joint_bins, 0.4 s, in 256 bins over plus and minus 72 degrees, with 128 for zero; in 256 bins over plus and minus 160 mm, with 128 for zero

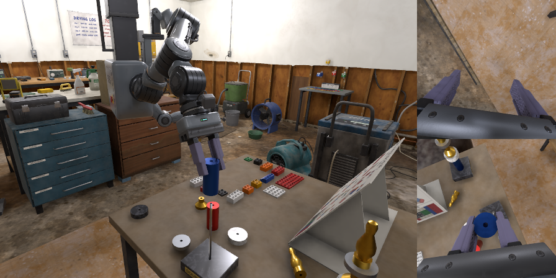R joints -20 142 -108 88 40 21 13, 18 -876 1073, 6 -49 -87, -99 -12 0, 37. L joints 33 -2 -7 69 14 -101 128, 608 206 725, 1 0 -100, -71 -70 0, 94. Torso joints 397. Base. Camera -221 -1316 1323, 44 83 -34, 89 -46 1

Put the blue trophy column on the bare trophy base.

132 120 127 118 126 129 128 0 128 128 128 128 128 128 128 255 128 128 128 128
